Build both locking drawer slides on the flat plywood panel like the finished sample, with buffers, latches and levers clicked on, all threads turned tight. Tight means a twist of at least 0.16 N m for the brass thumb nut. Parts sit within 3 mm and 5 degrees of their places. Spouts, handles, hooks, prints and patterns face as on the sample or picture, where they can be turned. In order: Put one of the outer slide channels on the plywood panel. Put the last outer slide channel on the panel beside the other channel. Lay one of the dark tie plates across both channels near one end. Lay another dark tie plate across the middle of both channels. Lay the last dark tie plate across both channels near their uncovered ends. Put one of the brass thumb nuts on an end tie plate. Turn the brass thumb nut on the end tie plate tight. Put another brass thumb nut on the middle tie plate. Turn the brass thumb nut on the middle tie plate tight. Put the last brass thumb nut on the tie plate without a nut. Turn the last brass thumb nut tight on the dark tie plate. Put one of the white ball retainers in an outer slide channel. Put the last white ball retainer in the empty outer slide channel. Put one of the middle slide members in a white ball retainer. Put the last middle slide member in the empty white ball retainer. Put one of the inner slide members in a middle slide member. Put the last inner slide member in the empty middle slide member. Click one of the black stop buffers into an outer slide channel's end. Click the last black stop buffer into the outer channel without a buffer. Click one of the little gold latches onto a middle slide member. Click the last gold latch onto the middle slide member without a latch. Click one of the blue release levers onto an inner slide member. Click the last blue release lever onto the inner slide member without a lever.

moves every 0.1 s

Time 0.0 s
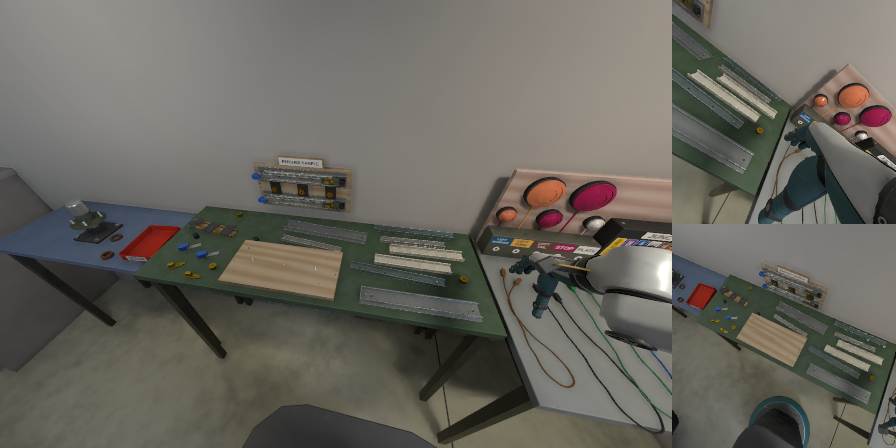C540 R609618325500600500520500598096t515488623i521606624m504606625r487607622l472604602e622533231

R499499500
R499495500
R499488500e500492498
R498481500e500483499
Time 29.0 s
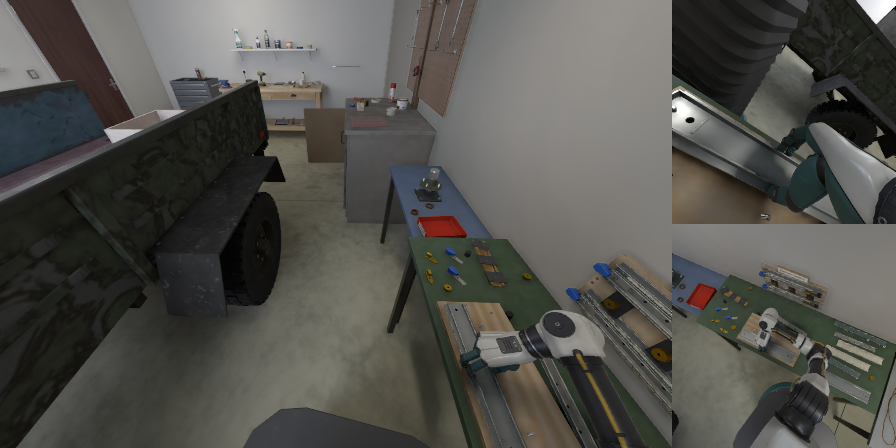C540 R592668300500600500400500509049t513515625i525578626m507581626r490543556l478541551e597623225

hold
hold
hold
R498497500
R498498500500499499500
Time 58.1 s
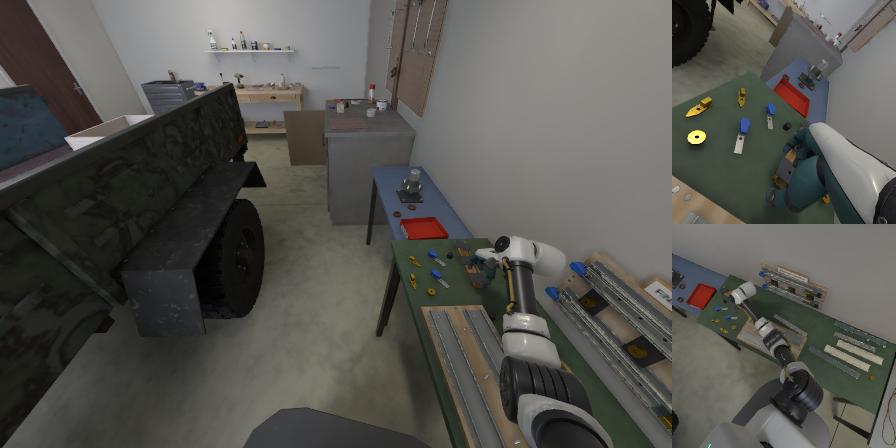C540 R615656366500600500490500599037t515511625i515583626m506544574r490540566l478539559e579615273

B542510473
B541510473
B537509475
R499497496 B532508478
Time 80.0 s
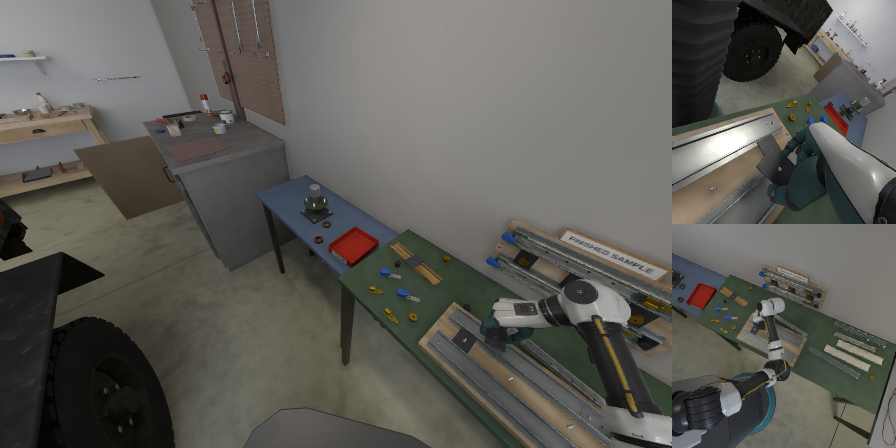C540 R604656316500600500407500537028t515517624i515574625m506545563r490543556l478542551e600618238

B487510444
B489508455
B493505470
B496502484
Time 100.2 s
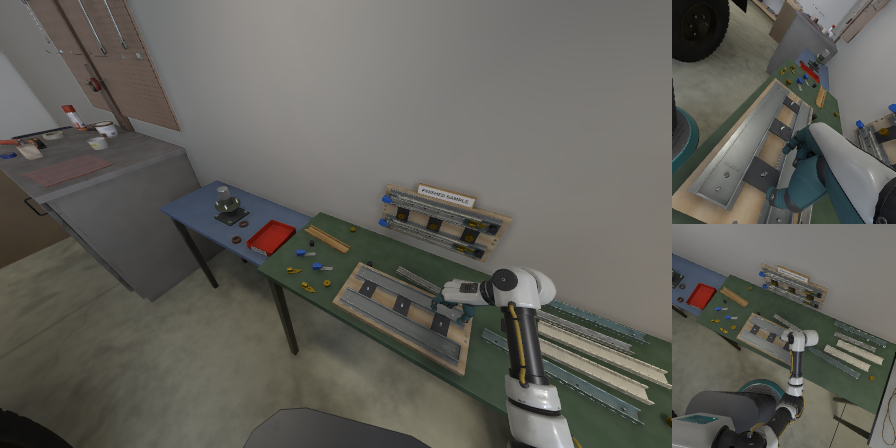C540 R578656331500600500416500554035t515513625i515581625m506544574r490540565l479540559e577631249

hold
Rt500499500i501501500m500500501l500499501
Rt500494501i502508501m499500512
Rt500485501i505516501m499509532
Rt500479499i506521499m499538547
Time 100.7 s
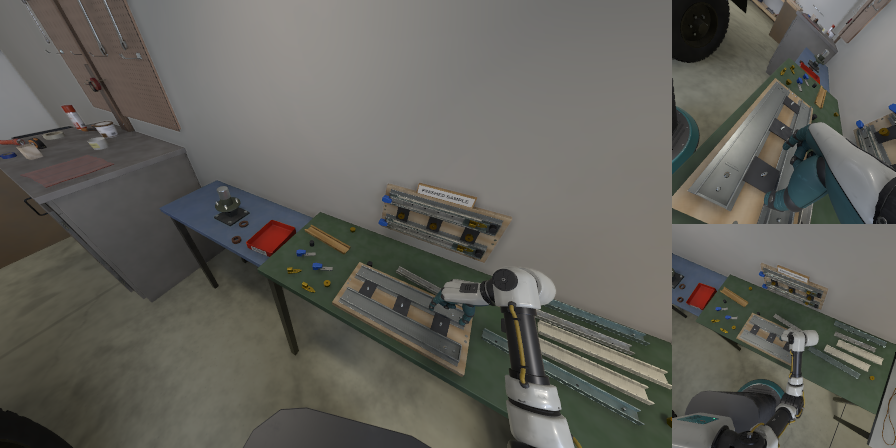C540 R578656331500600500416500554052t515503626i518593627m505546596r490540566l478539560e577631249

Rt500481497i506514498m501560538
Ri505510498m501547520
Rm501528503
Rt500498500m500512500
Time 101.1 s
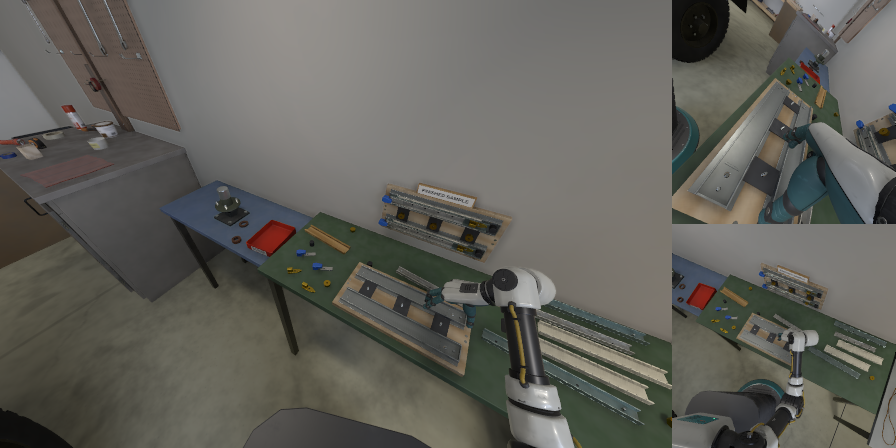C540 R578656331500600500416500554096t515488623i524606624m506601626r490540566l478539560e577631249

Rm500507499
hold
hold
R498498493500505500500t500517502i500488501m500488500
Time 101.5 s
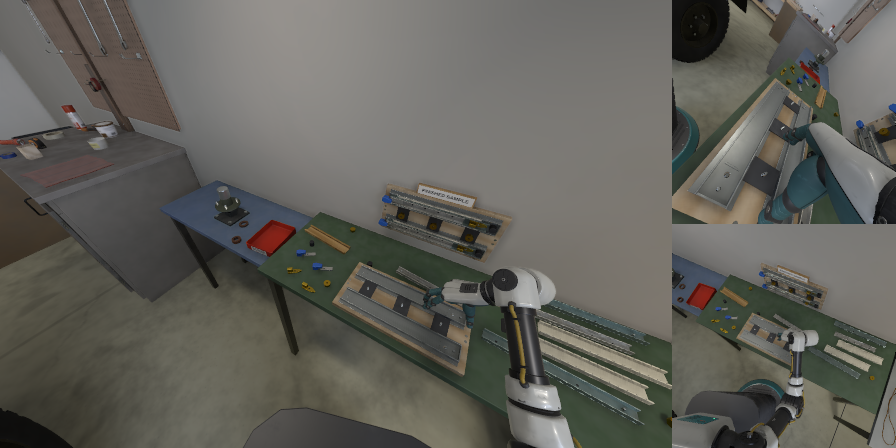C540 R578656331500600500416500554096t515488623i524606624m506606625r490540566l478539560e577631249

R497498487500510500500
R497498485500512500500t500515501i500487500m500488500
R498497487500511500500t500509500i500489500m500488500
R499498492t500510499i500488500m500488500
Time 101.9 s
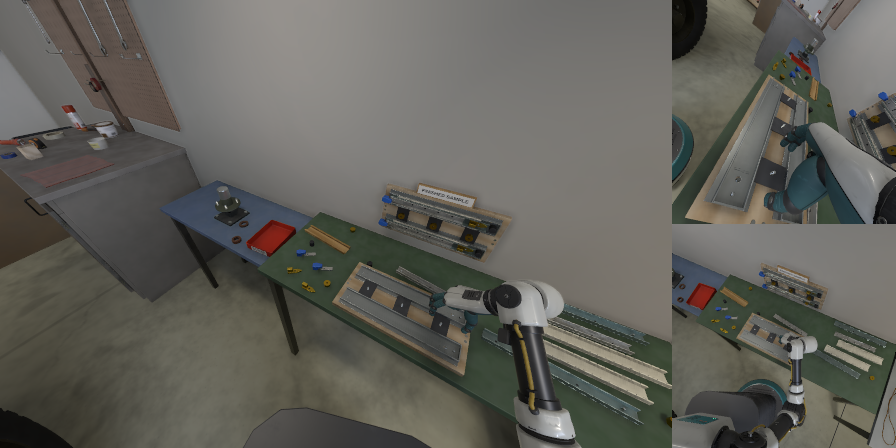C540 R577656326500600500425500566067t515507625i524588625m506589625r490540566l478539560e578633242

Rt500512500i500487500m500488500
R498499500t500511500i500488500m500488500
Rt500501500i500497500m500495500
Rt500503500i499498500r500500499l501501499
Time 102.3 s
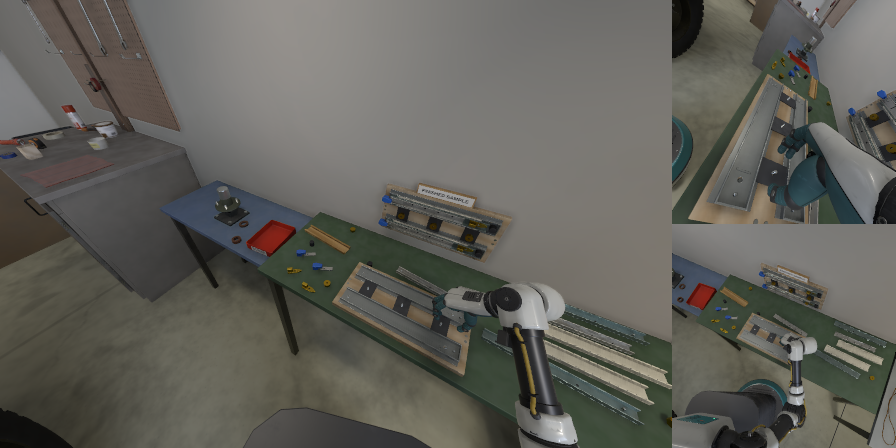C540 R577656326500600500425500566046t515516625i524577625m506577625r490540566l478539560e578633240

Rt500502500i500496500m500495500r500500501l501500500
Ri500495500
Rt500504500i500496500r500500501
Rt500505499r500500499l500500499
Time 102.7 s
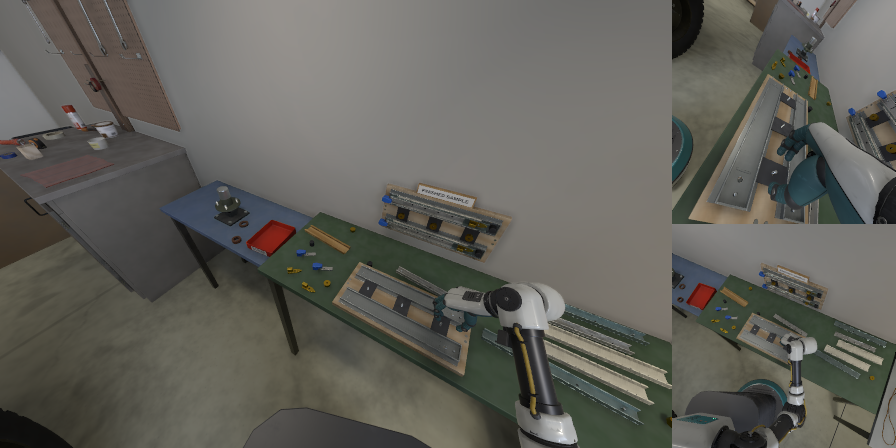C540 R577656326500600500425500566038t515520625i524573625m506572625r490540566l479539560e578633240

Rt500502500r500500499l500501500 B501504500
Rt500501500 B503511500
B506521500
B508531500
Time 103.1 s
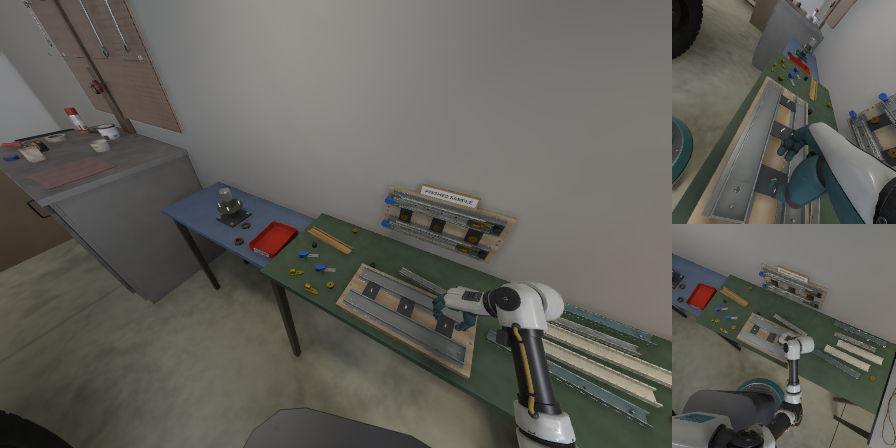C540 R576656327499600500425499566036t515521624i524572625m506572625r490540566l479540560e577633241

B511541501
B513548501
B515555501
B516560500
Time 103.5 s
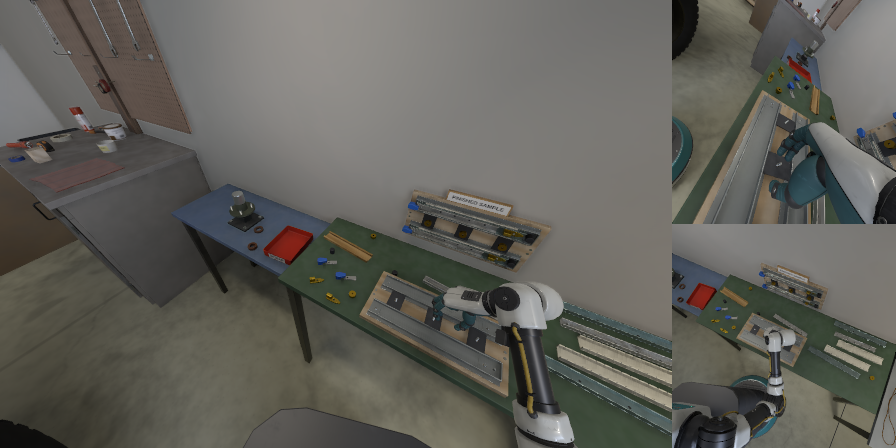C540 R576656326500600500425500566036t515521624i524572625m506572625r490540566l479540560e577633241

B517564500
B518565501
B518567501
B518567501
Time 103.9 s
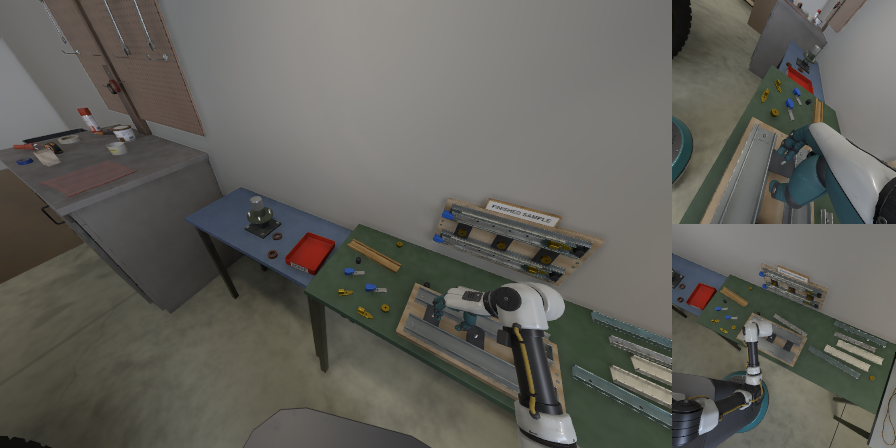C540 R577656326500600500425500566036t515521624i524572625m506572625r490540566l479540560e581633238

B518566501
B517561501
B515556500
B513550500
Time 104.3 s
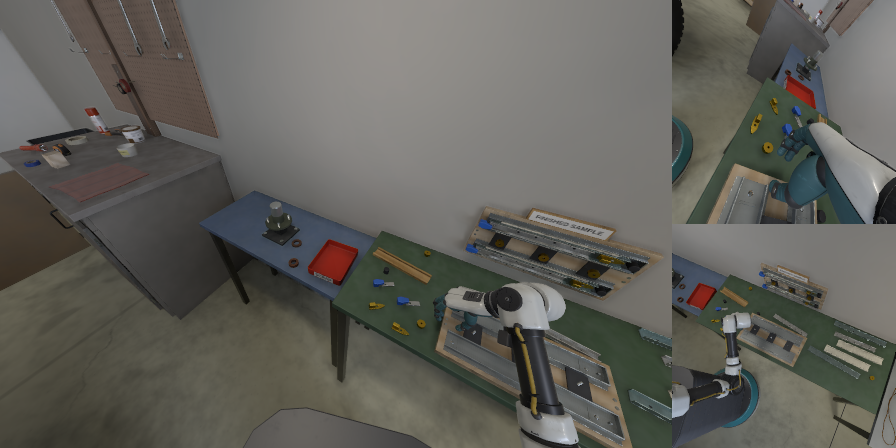C540 R578656326500600500425500566036t515521624i524572625m506572625r490540566l479540560e582633238

B511543500
B509534501
B507526501
B504516500
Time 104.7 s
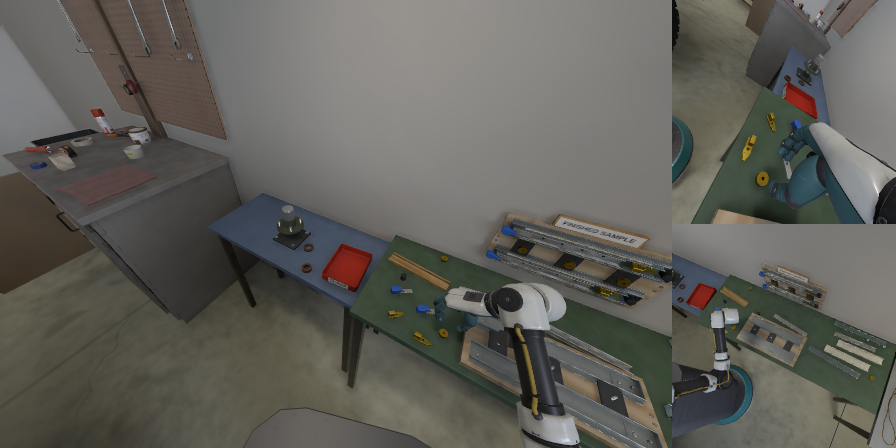C540 R578656326500600500425500566036t515521624i524572625m506572625r490540566l479540560e581633239

B502507500
hold
hold
hold
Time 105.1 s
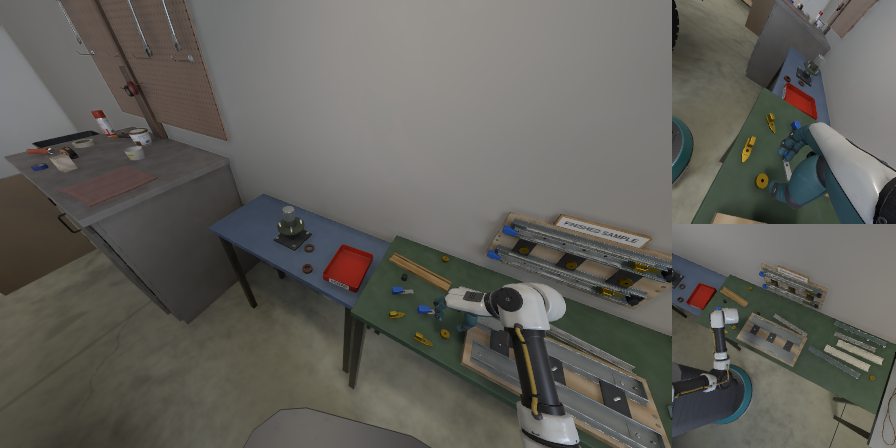C540 R577656326500600500425500566036t515521624i524572625m506572625r490540566l479540560e578633240

hold
hold
hold
hold
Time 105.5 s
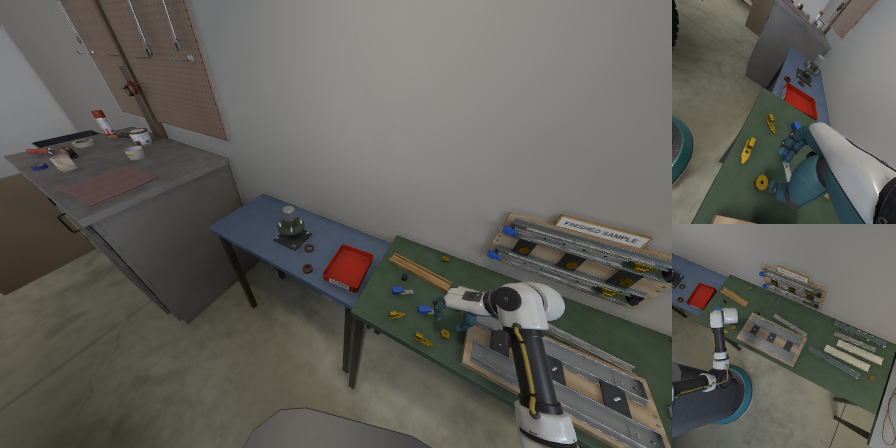C540 R577656326500600500425500566036t515521624i524572625m506572625r490540566l479540560e578633240

hold
hold
hold
R504506499
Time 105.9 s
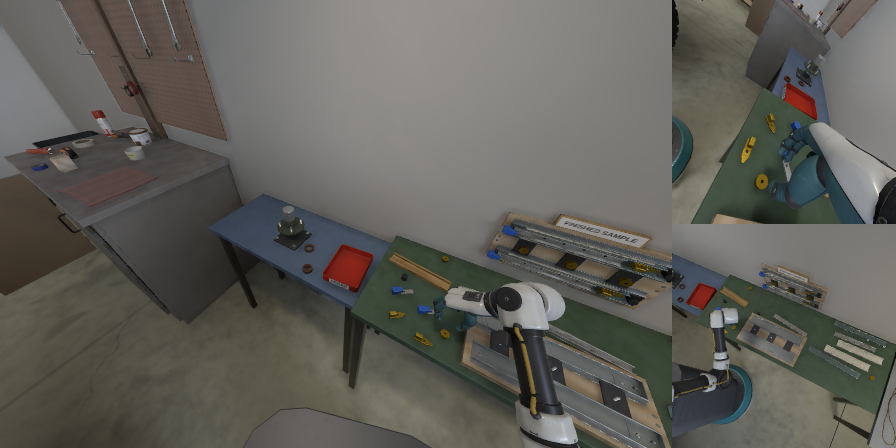C540 R577656326500600500425500566036t515521624i524572625m506572625r490540566l479540560e578633240

R508515499
R508527498
R503534499
R500534499
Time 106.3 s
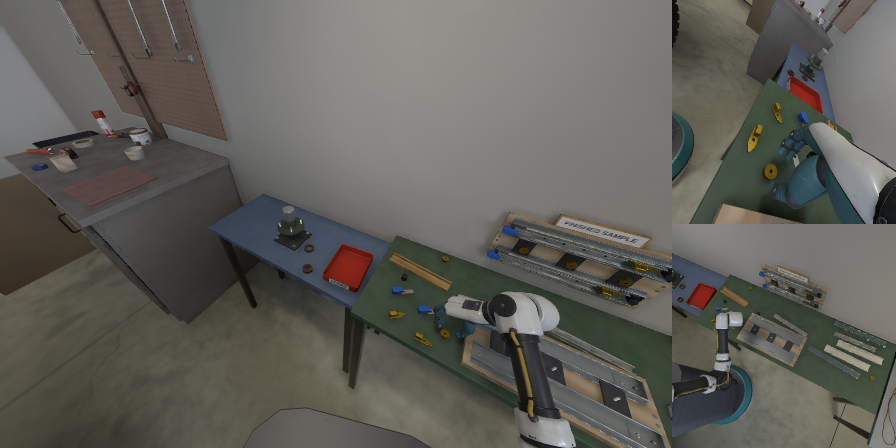C540 R580667326500600500425500566036t515521624i524572625m506572625r490540566l479540560e578633238

R498528500
R499518500
R499511500
hold
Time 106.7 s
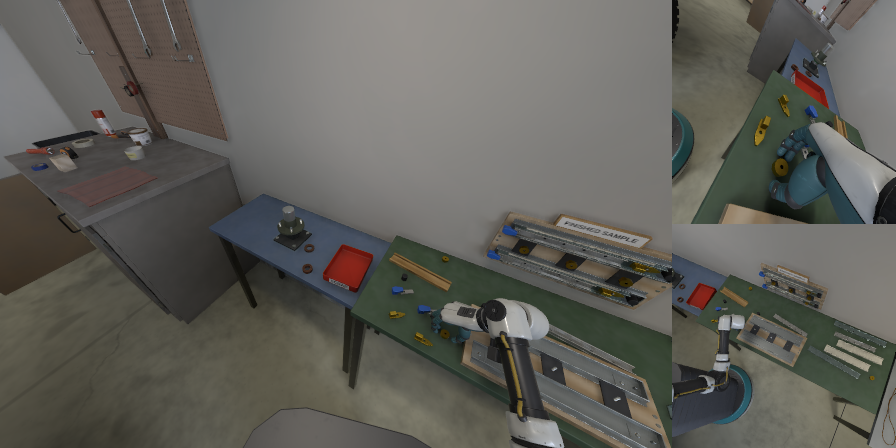C540 R580674326500600500425500566036t515521624i524572625m506572625r490540566l479540560e575635238

hold
hold
Rt500505500i500495500m500495500
hold
Rt500505500i500495500m500495500
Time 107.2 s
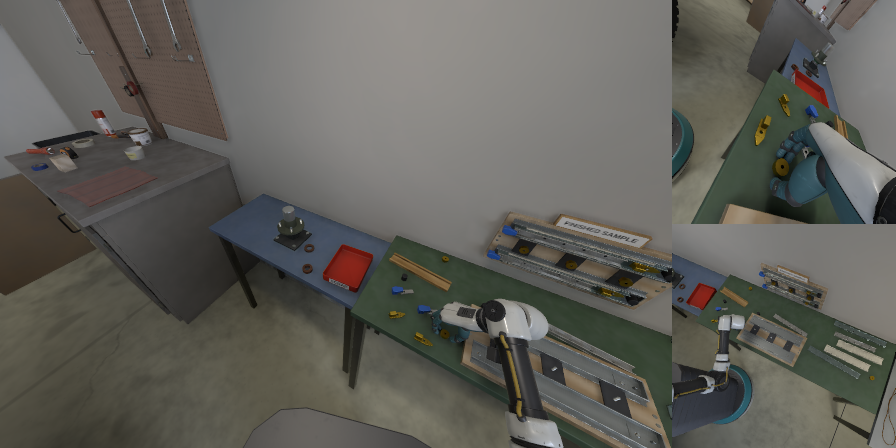C540 R580675326500600500425500566028t515526625i524568625m506568625r490540566l479540560e575635238

Rt500505500i500495500m500495500
Rt500505500i500495500m500495500
Rt500505500i500495500m500495500
Rt500505500i500495500m500495500
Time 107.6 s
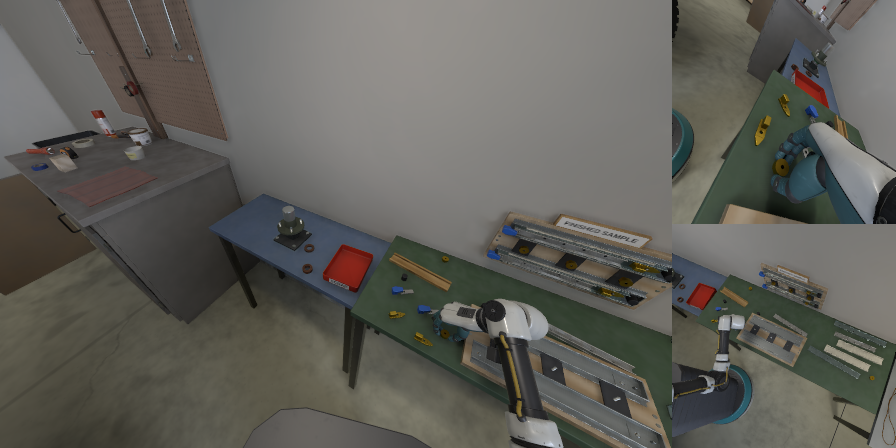C540 R580675326500600500425500566020t515529625i524564626m506564626r490540566l479540560e575635238

Rt500504499i500498499m500498499
Rt501513496i499494498m500495497r500501498l500500498
Rt502522492i498491496m500491495r500500497
Rt502523491i498489496m500490495l501500497
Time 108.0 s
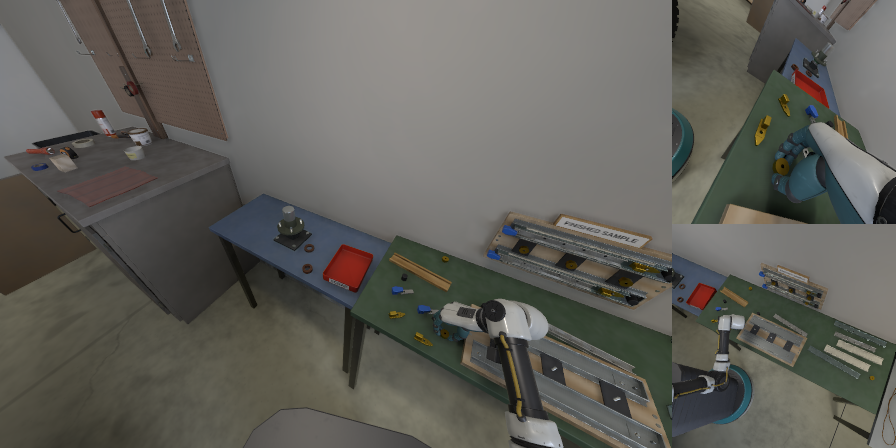C540 R580675326500600500425500566016t515532624i524563625m506562625r490540564l478540558e575635238

Ri498488496m500489496r500500497
Rt502521492r500500497l501501498
R499492500l500500498
R499483500r500500497l500500498
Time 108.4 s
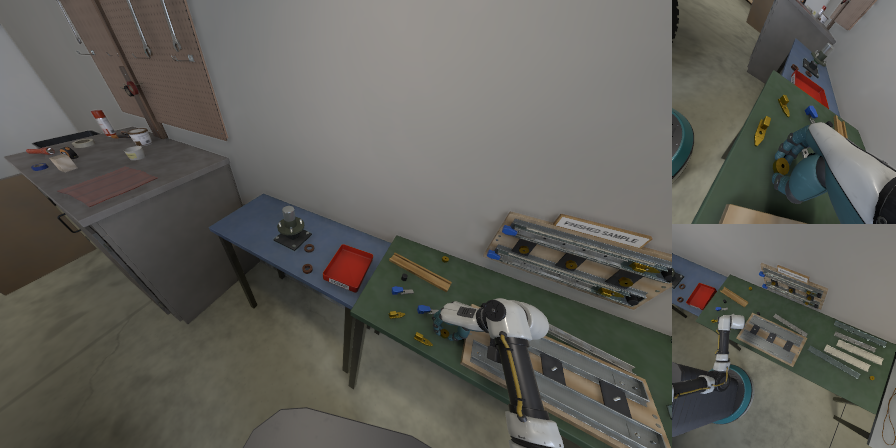C540 R580673326500600500425500566016t515532624i524563625m506562625r490540561l479540555e575635238

R499469500
R500461499t503521493r500501497l500501498
R507460498500499500500
R517467495500497500500
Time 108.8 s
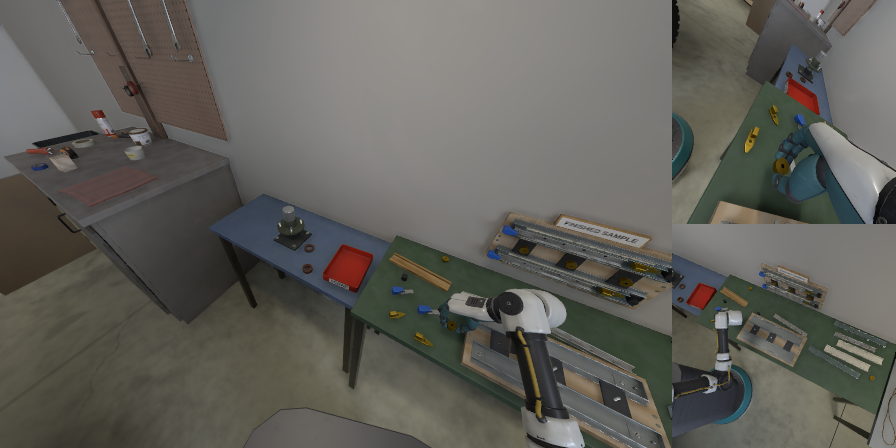C540 R582660325500600500425500566016t515532624i524563625m506562625r490541558l478541553e580632238

R533479492500495500500r500501498l500501498
R545490489500494500500
R552496488500493500500
R552498487500493500500r499502499
